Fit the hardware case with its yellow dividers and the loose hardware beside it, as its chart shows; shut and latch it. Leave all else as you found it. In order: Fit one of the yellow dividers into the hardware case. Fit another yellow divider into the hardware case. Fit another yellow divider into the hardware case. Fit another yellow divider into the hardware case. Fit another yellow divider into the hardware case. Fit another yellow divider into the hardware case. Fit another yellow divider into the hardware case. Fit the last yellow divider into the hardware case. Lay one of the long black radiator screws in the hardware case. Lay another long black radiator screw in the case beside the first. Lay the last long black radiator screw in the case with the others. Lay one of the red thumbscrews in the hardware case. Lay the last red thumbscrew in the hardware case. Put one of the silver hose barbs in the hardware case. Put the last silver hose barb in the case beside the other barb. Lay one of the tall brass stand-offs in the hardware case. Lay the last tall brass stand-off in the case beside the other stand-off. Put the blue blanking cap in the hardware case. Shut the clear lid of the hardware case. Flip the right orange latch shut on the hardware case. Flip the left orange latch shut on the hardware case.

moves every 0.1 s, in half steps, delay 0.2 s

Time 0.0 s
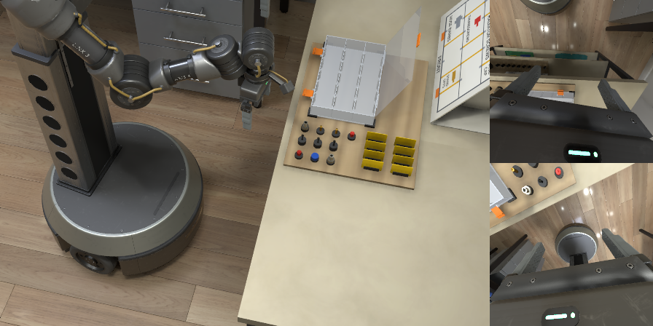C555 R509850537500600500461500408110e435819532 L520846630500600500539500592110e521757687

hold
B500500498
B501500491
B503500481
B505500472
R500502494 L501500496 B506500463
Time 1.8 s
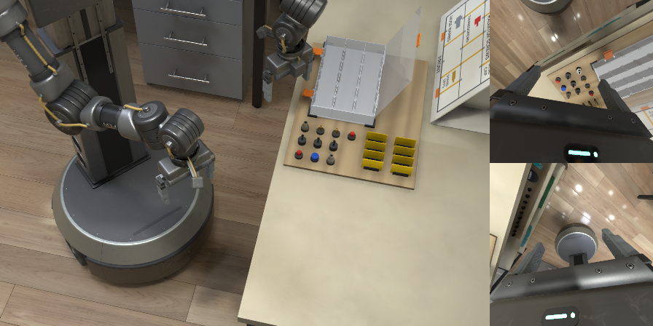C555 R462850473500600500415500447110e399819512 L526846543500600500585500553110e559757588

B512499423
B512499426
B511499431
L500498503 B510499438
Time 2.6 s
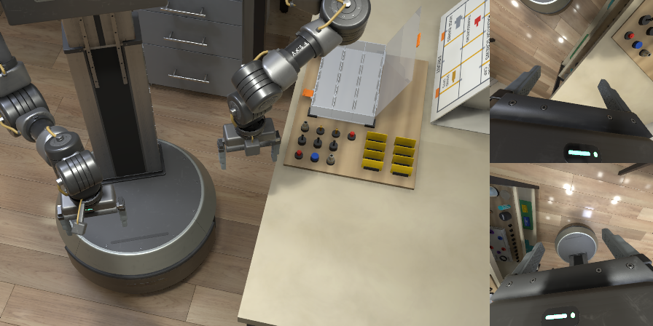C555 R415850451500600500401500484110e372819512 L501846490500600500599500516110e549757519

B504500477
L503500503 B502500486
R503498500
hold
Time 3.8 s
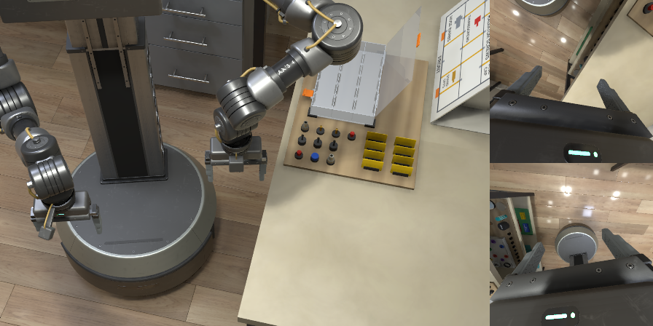C555 R406850449500600500400500492110e368819513 L499846485500600500600500498092e549754511

L597500552500556500468e558478593
L597498552500558500500
L600498552500558500473
L600500552500558500500
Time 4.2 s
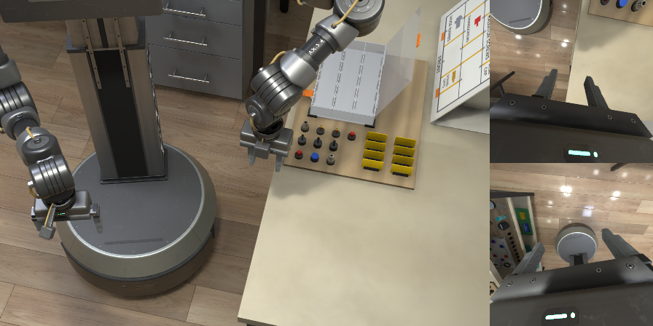C555 R406850449500600500400500492110e368819513 L518846495500600500592500461045e560750529

L600500555500560500485
L600500555501560496500
L600500552503560491500
L600500552504558487500
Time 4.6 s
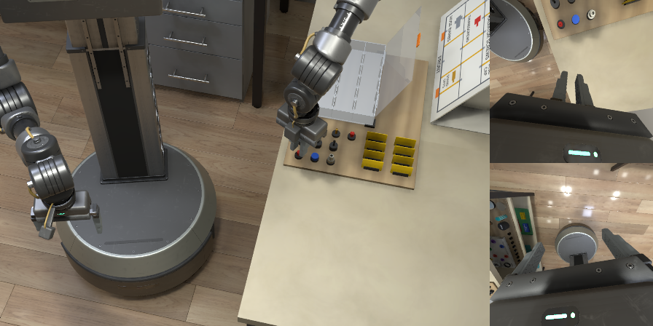C555 R406850449500600500400500492110e368819513 L536846504500600500573500431016e566748545

L601498554504558484500
L601498554504560482500
L601500554504562482500
L603508552505566480500
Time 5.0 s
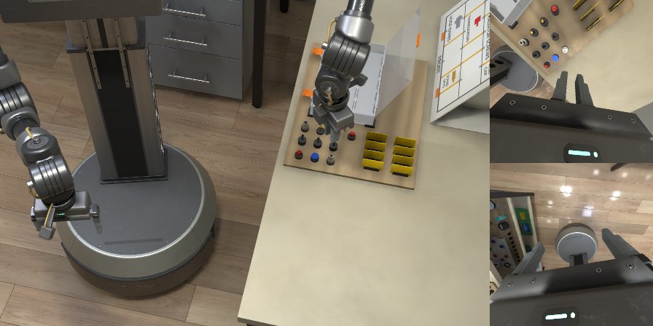C555 R406850449500600500400500492110e368819513 L559846516510599501535497406016e569744564

L597516550505570477500
L583524541505562480500
L566532533503548486500
L551550525501528493500
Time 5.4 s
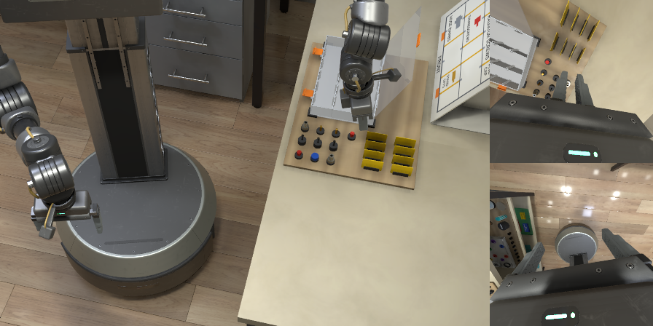C555 R406850449500600500400500492110e368819513 L578849526523597497490499400016e569741575

L540568522
L526582514
L514582508
L503566503
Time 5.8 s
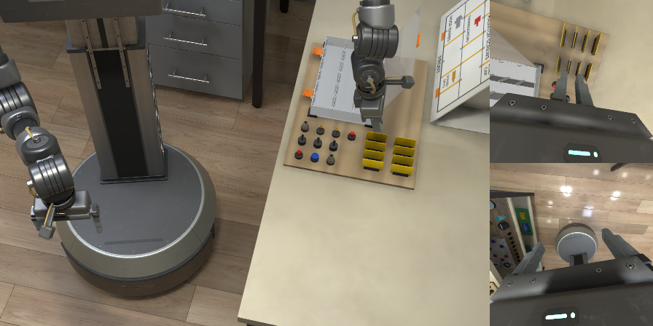C555 R406850449500600500400500492110e368819513 L586859530526596495478501402016e569742574

L499544501
L497522500e498512479
Le500502486
hold
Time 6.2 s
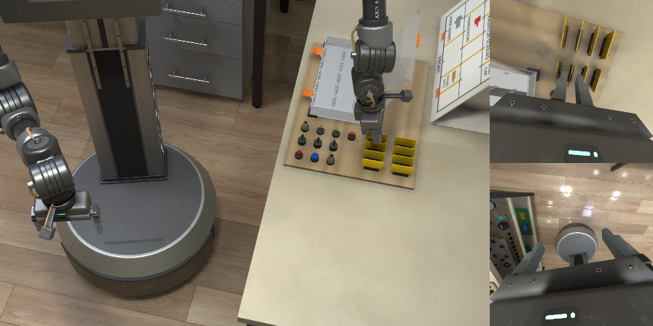C555 R406850449500600500400500492110e368819513 L587872531526596495478500402016e569749565

hold
hold
L496506499
L494514497499500499500
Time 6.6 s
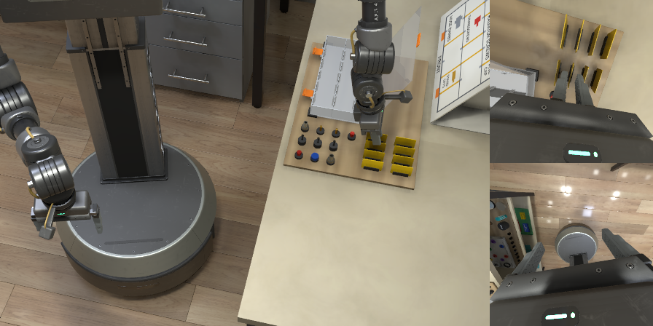C555 R406850449500600500400500492110e368819513 L587872531526596494478500402016e569749564

L494526497
L497532500
L499528499
L500518500
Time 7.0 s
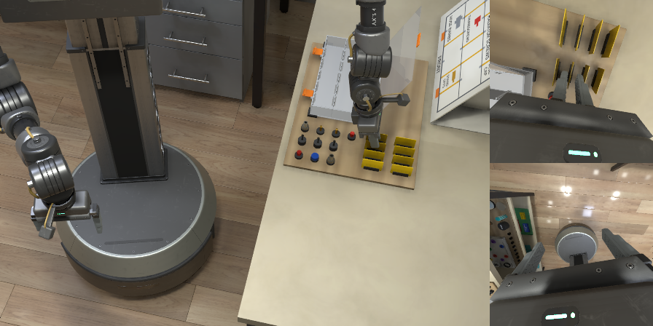C555 R406850449500600500400500492110e368819513 L586876530526596494478500402016e568751562

hold
L499502501
hold
L499500499500500500484
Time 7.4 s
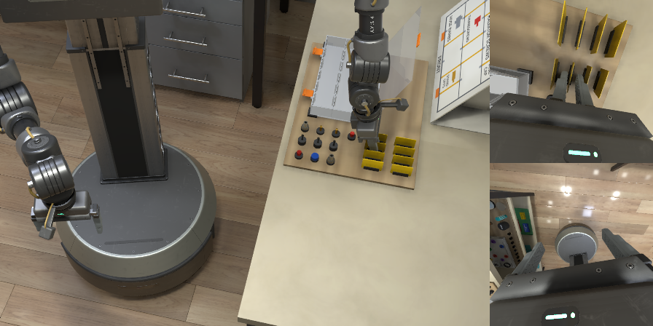C555 R406850449500600500400500492110e368819513 L586879530526596494478500402016e568753559

hold
L500498500
hold
hold
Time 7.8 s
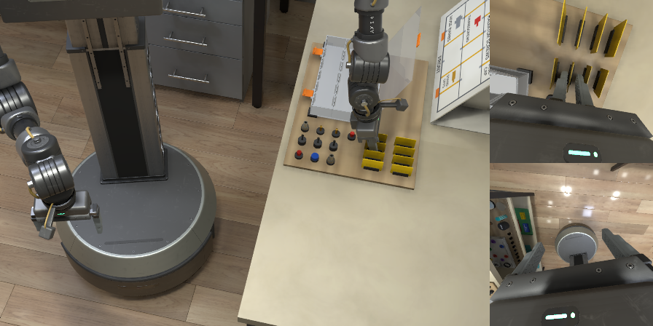C555 R406850449500600500400500492110e368819513 L586879530526596494478500402009e568754559

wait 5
L499500499
hold
hold
L499484499
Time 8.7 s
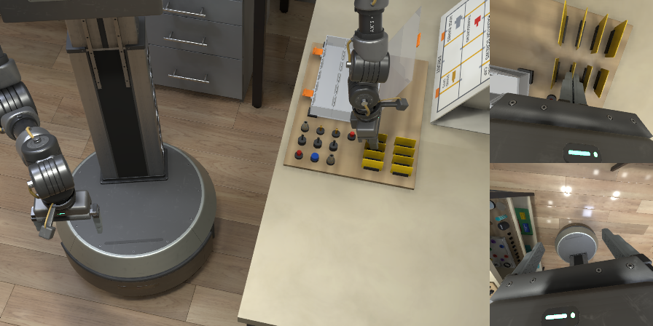C555 R406850449500600500400500492110e368819513 L586879531526596494478500402001e568753559

L499466499
L496442504
L489428517
L478436540
L467458563
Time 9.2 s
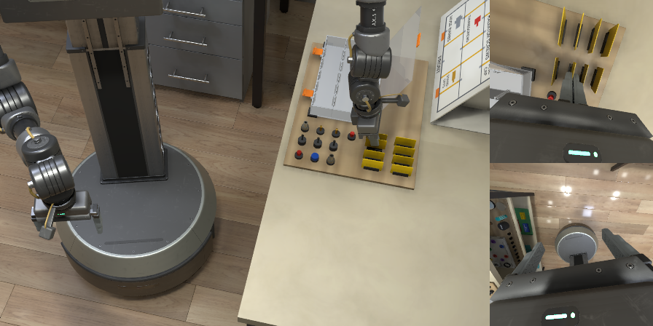C555 R406850449500600500400500492110e368819513 L585871531526596494478500402001e569747567

L464480588
L470494605
L487500616
L503500617
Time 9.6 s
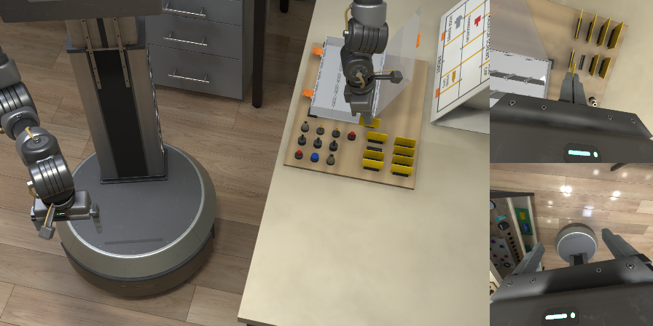C555 R406850449500600500400500492110e368819513 L579863544527596494478500402001e568740581

L520500617e493468527
L528500614e497470506
L534500614e501480487
L535500610e503492483
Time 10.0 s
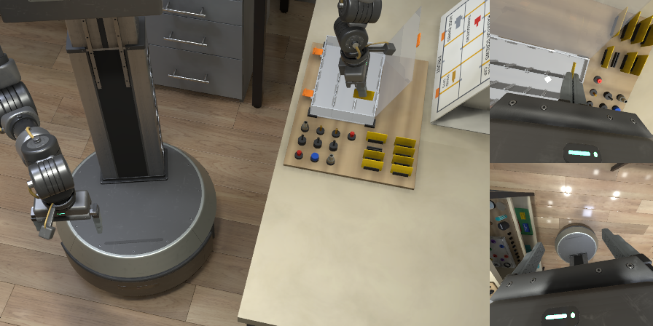C555 R406850449500600500400500492110e368819513 L581864568526596494478500402001e567734587

L532502601e504508476
L527508584e505526474
L518514562e504536479
L510518538e505536480
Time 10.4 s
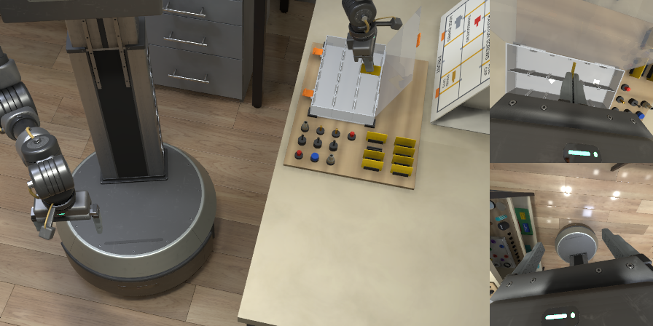C555 R406850449500600500400500492110e368819513 L587864589526596494478500402001e568735583

L504514518
hold
hold
hold
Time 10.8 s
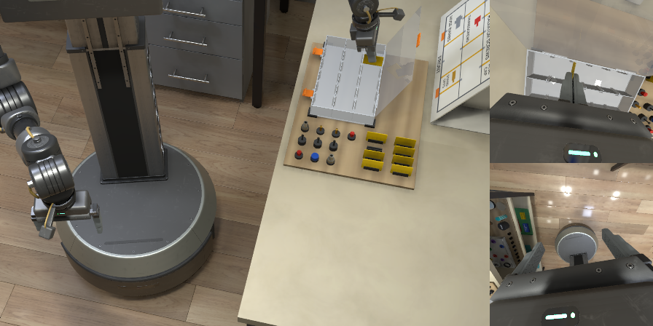C555 R406850449500600500400500492110e368819513 L589867596526596494478500402001e568740580

hold
L499504501
L499508504
L499514504
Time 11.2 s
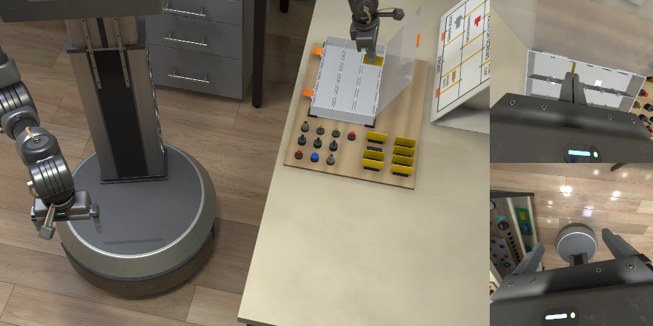C555 R406850449500600500400500492110e368819513 L589867596526596494478500402001e568741580

L499518501
L499526499
L500532500
L500536500
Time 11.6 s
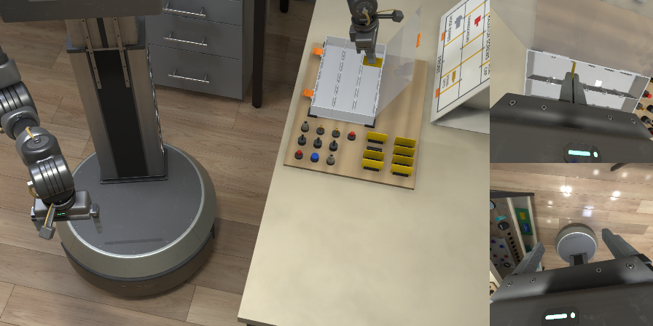C555 R406850449500600500400500492110e368819513 L589869596526596494478500402001e568743579

L500534500
L499524499
L497516500
Le499504507
